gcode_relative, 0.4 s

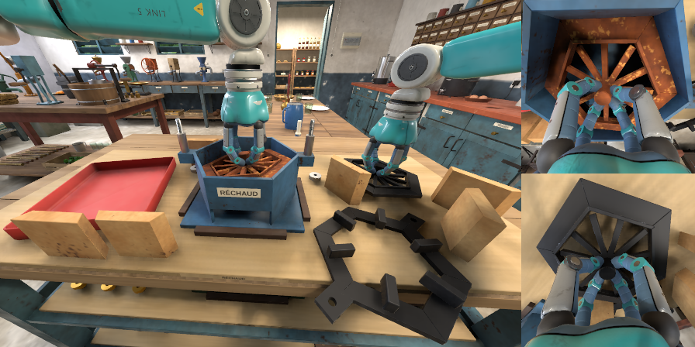R 562 -242 55, 0 -1 -100, -100 -5 0, 14, tips 0 -17 122, 15 0 122, 0 11 122, -12 0 122. L 477 67 112, -1 0 -100, 73 -69 -1, 11, tips 0 11 122, 21 0 123, 0 -13 122, -7 0 121. Base. Head 6 32. Camera 168 9 271, 85 9 -53, 10 -100 0

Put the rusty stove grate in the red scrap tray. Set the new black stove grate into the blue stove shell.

T1 G91 G1 X0.2 Y-0.3 Z25.7 A0.0 B0.0 C0.0 S0.0
T2 G91 G1 X0.5 Y0.2 Z26.5 A0.0 B0.0 C0.0 S0.0
T2 M100 (index) -1.4 0.0 -3.9
T2 M100 (middle) 1.0 0.2 0.7
T2 M100 (ring) -1.2 0.0 1.0
